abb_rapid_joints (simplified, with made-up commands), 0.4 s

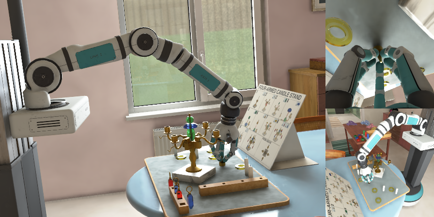R joints -13 70 61 15 57 -118, 673 203 52, -18 18 -97, -50 83 25, 17, tips 0 -16 147, 15 -5 146, 10 13 146, -9 13 147, -15 -5 147. Torso joints 707. Base. Camera 434 -1369 543, 1 99 -17, 100 -3 -9
MoveAbsJ [-13.4,70.5,61.0,15.1,57.1,-117.6], v10, fine, tool0;
g_MoveTo 16.6;
Set_thumb [0.0,-16.3,146.5];
Set_index [14.9,-5.1,146.4];
Set_middle [9.7,13.4,146.4];
Set_ring [-9.3,13.1,146.6];
Set_little [-15.4,-5.4,146.7];
Set_torso [706.9];
Set_base [0.0,0.0,0.0];

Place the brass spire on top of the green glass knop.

g_MoveTo 0.0;
Set_thumb [0.0,-8.2,146.7];
Set_index [7.5,-2.1,146.7];
Set_middle [5.1,7.4,146.7];
Set_ring [-4.6,5.8,146.9];
Set_little [-7.3,-2.4,147.1];
Set_base [0.0,-0.2,0.0];
